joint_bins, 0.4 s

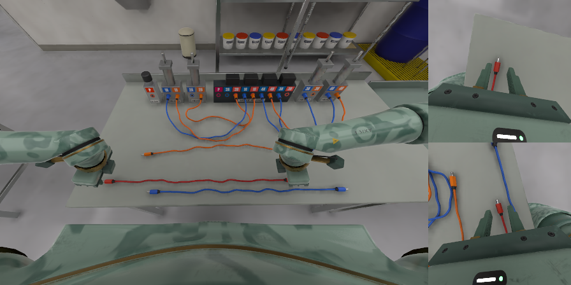R joints 91 47 -114 137 -153 122 -34, 298 -263 62, -3 -41 -91, -100 7 0, 34. L joints 106 70 -131 138 -156 109 -51, 299 373 61, -1 41 -91, 100 0 -1, 34. Torso joints 319. Base. Head 0 58. Camera 142 0 521, 53 0 -85, 0 -100 0

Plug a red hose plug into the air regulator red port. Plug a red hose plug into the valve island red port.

122 129 121 124 119 117 124 68 117 125 127 123 123 120 137 80 128 128 128 128 128 128
